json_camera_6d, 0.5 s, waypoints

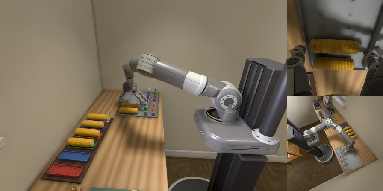R -106 51 1272, -1 90 43, 99 6 -10, 152, tips 0 -91 176, 30 125 157, 0 88 178, -30 119 162. Base. Camera 660, 1 -90 -43
{"arm": {"position": [-0.106, 0.051, 1.272], "rotation": [0.115, -0.426, 0.897, 0.993, 0.056, -0.101], "gripper": 0.152, "thumb": [0.000, -0.091, 0.176], "index": [0.030, 0.125, 0.157], "middle": [0.000, 0.088, 0.178], "ring": [-0.030, 0.119, 0.162]}, "base": [0.000, 0.000, 0.000]}

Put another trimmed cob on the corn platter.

{"arm": {"position": [-0.106, 0.070, 1.281], "rotation": [0.108, -0.419, 0.902, 0.994, 0.047, -0.097], "gripper": 0.121, "thumb": [0.000, -0.078, 0.176], "index": [0.030, 0.125, 0.157], "middle": [0.000, 0.075, 0.178], "ring": [-0.030, 0.124, 0.157]}, "base": [0.000, 0.000, 0.001]}
